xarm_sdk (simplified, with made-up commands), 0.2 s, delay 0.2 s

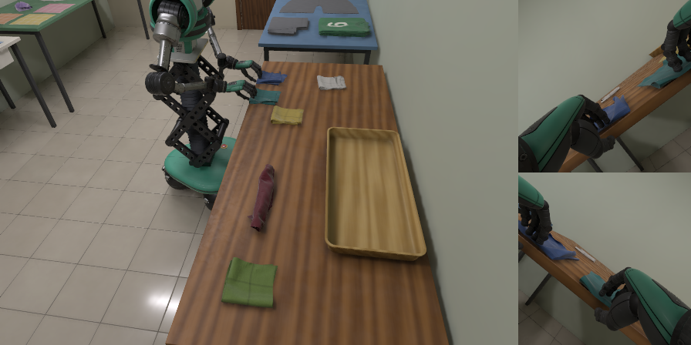R 322 -97 783, 62 12 -78, 77 14 63, 26, tips 15 28 124, 21 64 125, 4 74 125, -13 62 122, -27 64 109. L 329 102 784, 64 -9 -76, -75 11 -65, 22, tips 15 -27 124, 21 -64 125, 4 -64 125, -13 -62 122, -28 -64 109. Base. Camera 609 -1694 1680, -12 74 -66, 99 13 -3
right.set_servo_cartesian([322.3, -97.2, 783.2, 141.1, -0.2, 100.4])
right.set_gripper_position(232)
right.move_thumb(15.4, 28.0, 124.1)
right.move_index(21.1, 64.5, 125.5)
right.move_middle(4.2, 73.9, 125.1)
right.move_ring(-12.6, 62.2, 121.8)
right.move_little(-27.2, 64.0, 109.5)
left.set_servo_cartesian([329.3, 102.2, 784.3, -139.5, 0.4, -98.0])
left.set_gripper_position(192)
left.move_thumb(15.5, -27.4, 124.2)
left.move_index(20.8, -63.9, 125.4)
left.move_middle(4.0, -64.2, 125.3)
left.move_ring(-12.6, -62.5, 121.6)
left.move_little(-27.9, -64.4, 109.4)
base.move(0.0, 0.0, 0.0)

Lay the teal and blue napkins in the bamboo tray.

right.set_servo_cartesian([318.6, -96.3, 783.9, 137.0, -0.3, 100.4])
right.set_gripper_position(168)
right.move_thumb(15.5, 32.7, 124.1)
right.move_index(21.1, 58.5, 125.6)
right.move_middle(4.2, 73.2, 125.4)
right.move_ring(-12.6, 59.0, 121.8)
right.move_little(-27.4, 61.5, 109.5)
left.set_servo_cartesian([325.1, 101.5, 785.6, -135.2, 0.4, -98.0])
left.set_gripper_position(96)
left.move_thumb(14.6, -33.8, 124.2)
left.move_index(20.8, -58.9, 125.4)
left.move_middle(4.0, -59.2, 125.3)
left.move_ring(-12.6, -60.2, 121.6)
left.move_little(-27.9, -62.1, 109.4)
